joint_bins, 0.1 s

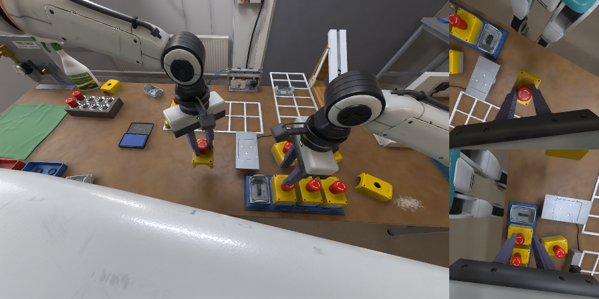R joints 73 37 -74 124 82 -102 -15, 347 -121 145, 0 0 -100, 99 17 0, 43. L joints 115 35 -117 120 103 -71 -57, 370 134 161, -1 1 -100, -71 70 1, 35. Torso joints 370. Base. Head 13 57. Camera 138 15 545, 53 12 -84, 22 -98 0

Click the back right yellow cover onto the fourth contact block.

129 142 133 127 132 127 114 86 124 113 131 124 127 131 137 50 129 128 128 128 128 128
